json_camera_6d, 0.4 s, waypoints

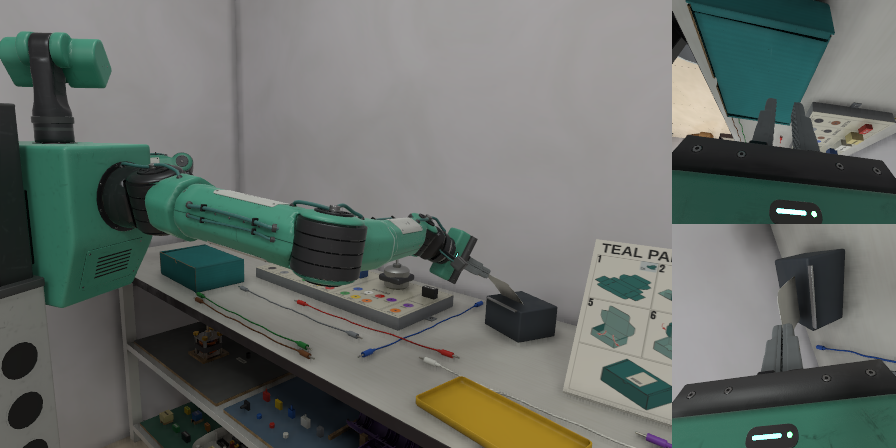R 335 109 1112, 81 41 42, -45 89 -1, 0. L -450 -2 1604, 31 94 -16, 73 -13 67, 18. Base. Camera 1254, 1 -98 -19
{"right": {"position": [0.335, 0.109, 1.112], "rotation": [0.375, 0.185, -0.908, -0.453, 0.891, -0.006], "gripper": 0.000}, "left": {"position": [-0.450, -0.002, 1.604], "rotation": [-0.604, 0.326, 0.727, 0.734, -0.129, 0.667], "gripper": 0.018}, "base": [0.000, 0.000, 0.000]}

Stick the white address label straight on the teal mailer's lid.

{"right": {"position": [0.220, 0.057, 1.175], "rotation": [0.450, 0.168, -0.877, -0.472, 0.878, -0.074], "gripper": 0.000}, "left": {"position": [-0.449, -0.001, 1.605], "rotation": [-0.605, 0.325, 0.727, 0.734, -0.128, 0.667], "gripper": 0.018}, "base": [0.000, 0.000, 0.000]}
